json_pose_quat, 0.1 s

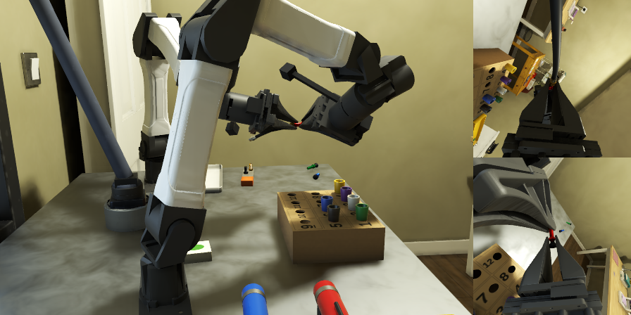R 367 -37 194, -6 87 -49, 51 45 74, 13. L 349 -9 188, 96 -11 -24, 27 31 91, 11. Camera 65 -876 340, 18 95 -24, 98 -19 -3
{"right": {"position": [0.367, -0.037, 0.194], "rotation": [0.158, -0.212, -0.836, -0.480], "gripper": 0.013}, "left": {"position": [0.349, -0.009, 0.188], "rotation": [0.522, 0.489, 0.619, 0.324], "gripper": 0.011}}

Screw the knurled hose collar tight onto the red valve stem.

{"right": {"gripper": 0.002}, "left": {"position": [0.349, -0.010, 0.187], "rotation": [0.543, 0.469, 0.544, 0.434], "gripper": 0.008}}
